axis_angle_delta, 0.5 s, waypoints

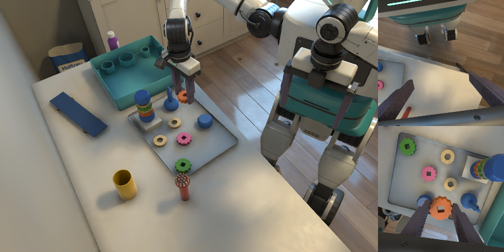R 310 -387 145, 1 1 -100, -21 -98 -1, 51. L 305 16 293, 0 0 -100, 0 100 0, 128. Base. Camera 915 125 946, -49 -41 -77, -57 82 -7

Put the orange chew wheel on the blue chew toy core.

right position: -2.5 -9.1 -0.6; rotation: -0.15 0.21 -0.96 2.3; gripper: 4.1
left position: -0.1 0.1 0.0; rotation: 0.52 -0.85 0.04 0.1
base: 0.0 0.0 0.0
